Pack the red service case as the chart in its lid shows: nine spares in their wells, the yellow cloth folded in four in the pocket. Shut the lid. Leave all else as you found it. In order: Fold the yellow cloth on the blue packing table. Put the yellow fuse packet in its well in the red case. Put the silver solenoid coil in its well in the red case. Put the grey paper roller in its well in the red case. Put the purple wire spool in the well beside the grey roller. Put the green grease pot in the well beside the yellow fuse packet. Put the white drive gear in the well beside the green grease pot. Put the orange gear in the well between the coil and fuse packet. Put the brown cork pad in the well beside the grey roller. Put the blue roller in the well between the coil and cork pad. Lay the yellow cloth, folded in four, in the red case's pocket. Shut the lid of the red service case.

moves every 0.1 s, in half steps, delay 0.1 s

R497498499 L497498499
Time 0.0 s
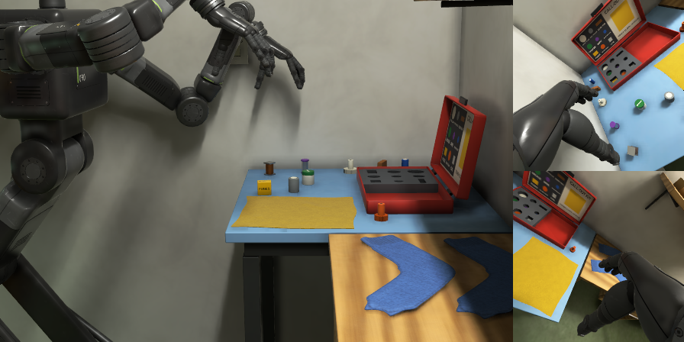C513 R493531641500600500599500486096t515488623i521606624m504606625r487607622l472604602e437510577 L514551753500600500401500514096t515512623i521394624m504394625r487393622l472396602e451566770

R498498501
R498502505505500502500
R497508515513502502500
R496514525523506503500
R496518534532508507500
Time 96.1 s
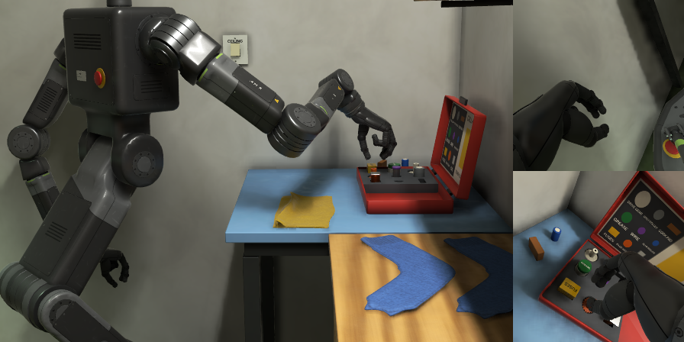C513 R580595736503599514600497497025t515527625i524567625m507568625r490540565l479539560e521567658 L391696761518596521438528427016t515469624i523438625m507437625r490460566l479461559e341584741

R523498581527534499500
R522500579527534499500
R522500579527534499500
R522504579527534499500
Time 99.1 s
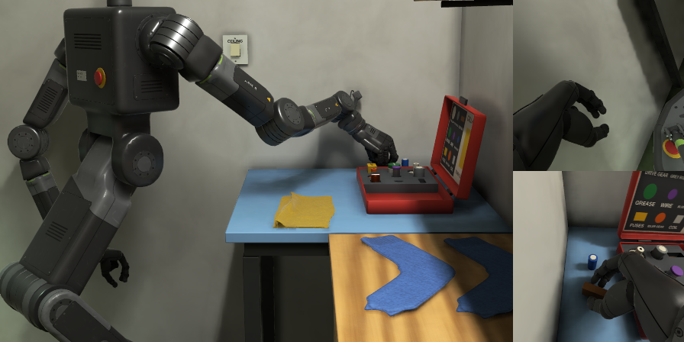C513 R589609765517589542589505454018t515531625i524563625m507564625r490540566l479539560e514567691 L391696761518596521438528427016t515469624i523438625m507437625r490460566l479461559e341584741

Rt500505500i500495500m500495500
Rt500505500i499495500m500495500
Rt500502499i499499499m500499499
Rt500506498i499497499m499498499r500500499l500500499
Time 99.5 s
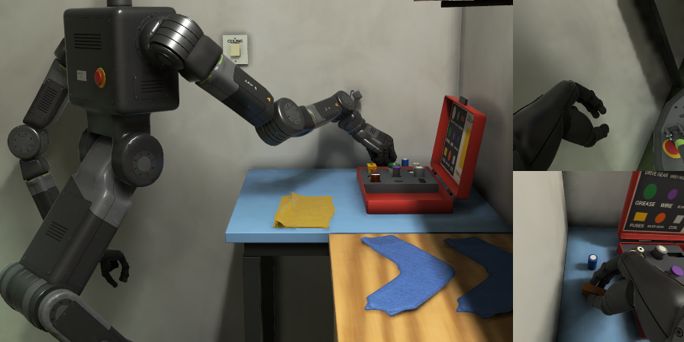C513 R589609765517589542589505454011t515533625i524559626m507560626r490540566l479539560e514567691 L391696761518596521438528427016t515469624i523438625m507437625r490460566l479461559e341584741

Rt501511496i499496498m499496498r500500497l500500497
Rt501512496i499494498m500495498l501500497
R501496502r500500497l501501497
R501470502m500494497r500500497l501501497
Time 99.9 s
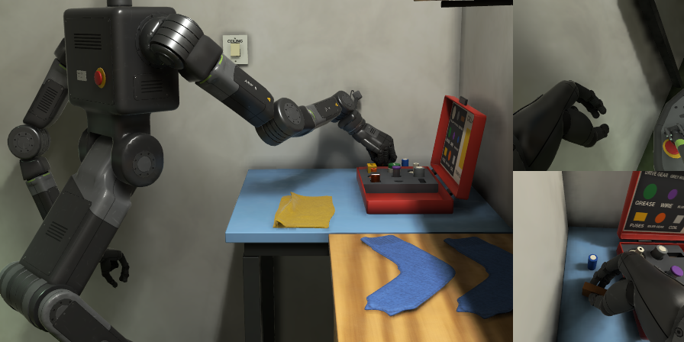C513 R589609765517589542589505454009t515535624i524560625m506560625r490540563l479539557e514567691 L391696761518596521438528427016t515469624i523438625m507437625r490460566l479461559e341584741

R502440499
R504418491499500498500r500500497l500500498
R508416477498496497500
R516438447496488493500r500501497l500500498e527500441
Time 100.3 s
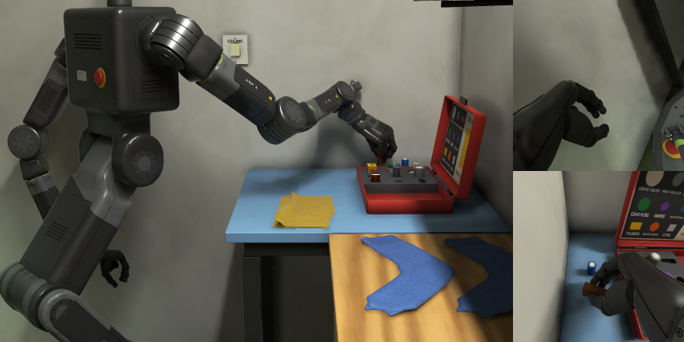C513 R589599765517589542589504455009t515535624i524559625m507559625r490540559l479540554e516565689 L391696761518596521438528427016t515469624i523438625m507437625r490460566l479461559e341584741

R526468416492480491500
R531494393490476490500
R532498390490474490500r499501499l500501499
R532500390489474488500
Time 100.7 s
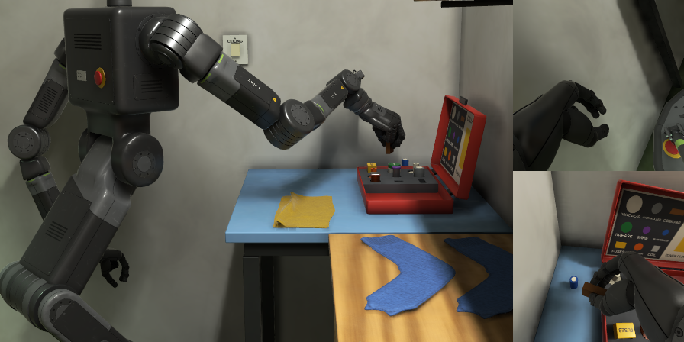C513 R593593749518590540594496466009t515535624i524559625m507559625r490541557l479540552e520568670 L391696761518596521438528427016t515469624i523438625m507437625r490460566l479461559e341584741

R532500390490474487500e508494380
R532500390490476487500r500502499l500501499
R532498390490476487500
R531500393489476488500
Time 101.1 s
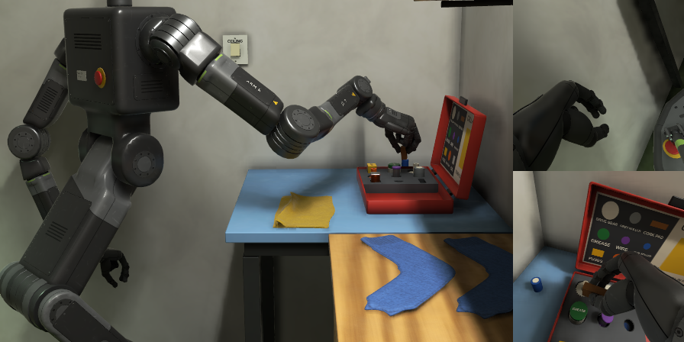C513 R599593727519591536597486483009t515535624i524559625m507559625r490543556l478541551e521566648 L391696761518596521438528427016t515469624i523438625m507437625r490460566l479461559e341584741

R530506398490476490500
R522522425493482492500
R511540459
R505534488499496498500
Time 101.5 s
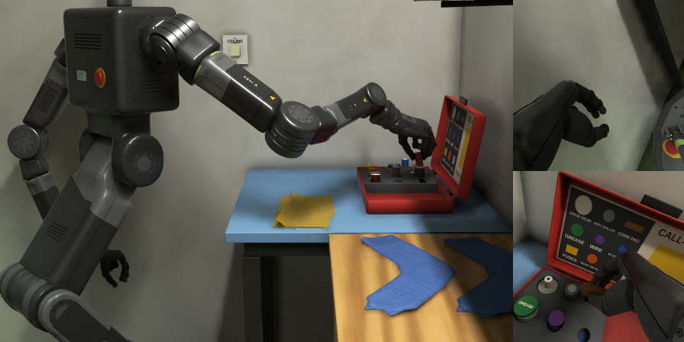C513 R604595710520592534598479497009t515535624i524559625m507559625r490543556l478542551e519562634 L391696761518596522438528427016t515469624i523438625m507437625r490460566l479461559e341584741

hold
hold
R499500503
hold
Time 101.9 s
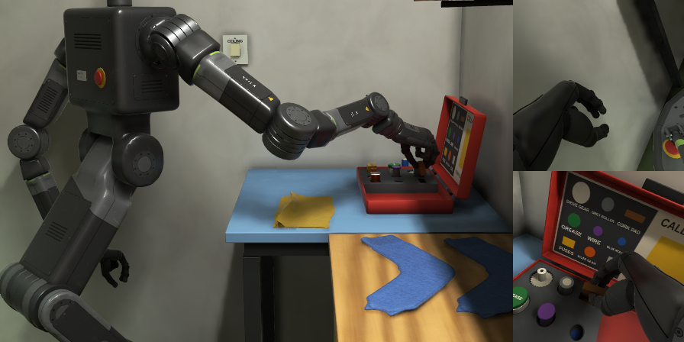C513 R605598709521592534598479498009t515535624i524559625m507559625r490543556l478542551e518563634 L391696761518596521438528427016t515469624i523438625m507437625r490460566l479461559e341584741

hold
hold
R499498507
hold
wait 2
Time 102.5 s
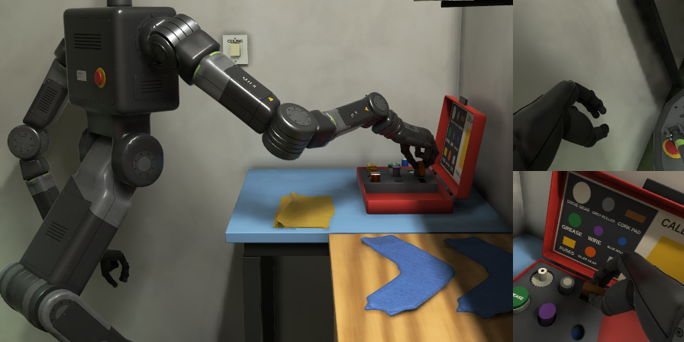C513 R604598709521592534598479498009t515535624i524559625m507559625r490543556l478542551e518563634 L391696761518596521438528427016t515469624i523438625m507437625r490460566l479461559e341584741

R501510502500502496500
R498520501501502490500
R498522501500502491500
R498514501
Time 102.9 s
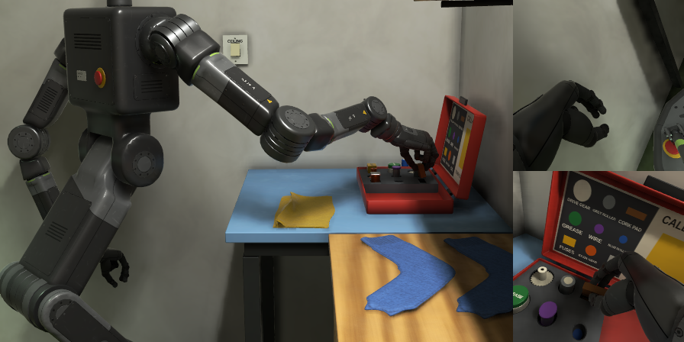C513 R604601709525591534597475497009t515535624i524559625m507559625r490543556l478542551e517565634 L391696761518596521438528427016t515469624i523438625m507437625r490460566l479461559e341584741

hold
R498506505500500500500
R497504506e502498499
R498504508
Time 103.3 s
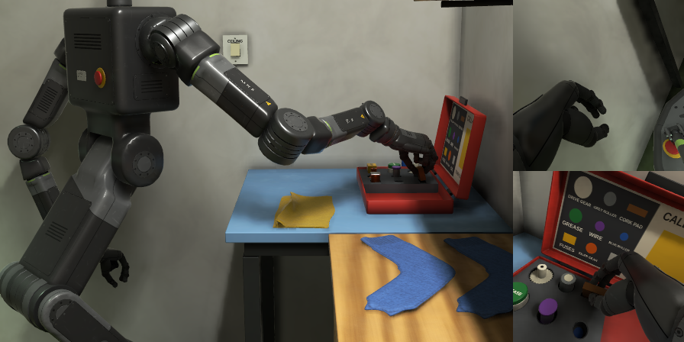C513 R604602710525590534597474497009t515535624i524559625m507559625r490543556l478542551e516566634 L391696761518596521438528427016t515469624i523438625m507437625r490460566l479461559e341584741

R500502504502500503500
R504504503505500509500
R508508498507500517500
R511510496511500524500
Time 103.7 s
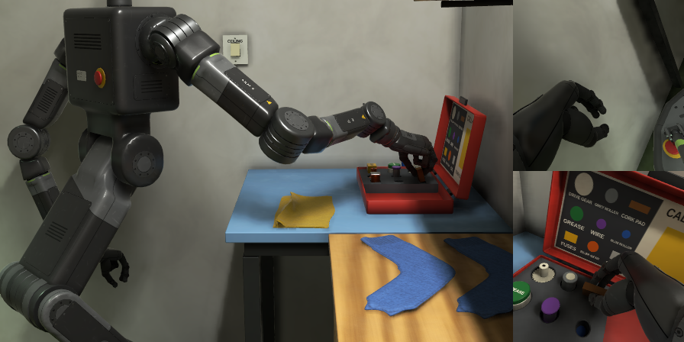C513 R605604710519591537598481496009t515535624i524559625m507559625r490543556l478542551e517565634 L391696761518596521438528427016t515469624i523438625m507437625r490460566l479461559e341584741

R511510496511500524500
R510508497512500521500
R508508498509500520500
R508506498508500518500
